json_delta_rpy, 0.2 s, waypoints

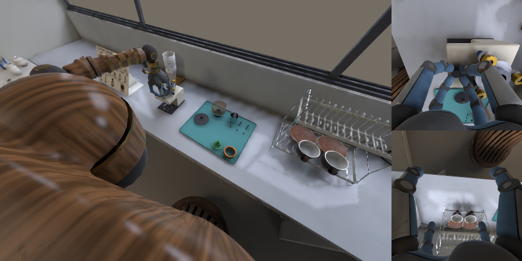R 365 -468 1303, 0 0 -100, 61 79 0, 195, tips 0 -110 179, 109 0 179, 0 109 179, -109 0 179. L 565 660 1037, 6 1 -100, 66 75 5, 25, tips 0 22 178, 23 0 178, 0 -22 178, -22 0 179. Base. Camera 93 42 1649, 47 33 -82, 57 -82 0

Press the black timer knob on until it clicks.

{"right": {"position": {"x": 0.0, "y": -0.1, "z": -0.1}, "middle": {"middle_x": 0.0, "middle_y": -0.1, "middle_z": 0.0}, "ring": {"ring_x": 0.1, "ring_y": 0.0, "ring_z": 0.0}}, "left": {"position": {"x": 0.6, "y": -0.5, "z": 11.4}, "rotation": {"roll": -0.4, "pitch": 2.4, "yaw": 0.0}, "thumb": {"thumb_x": 0.0, "thumb_y": 1.0, "thumb_z": 1.0}, "index": {"index_x": -0.5, "index_y": 0.0, "index_z": 1.0}, "middle": {"middle_x": -0.1, "middle_y": -0.1, "middle_z": 0.0}, "ring": {"ring_x": -2.0, "ring_y": 0.0, "ring_z": 0.0}}, "base": {"forward": 0.0, "left": 0.1, "turn_left": 0.0}}
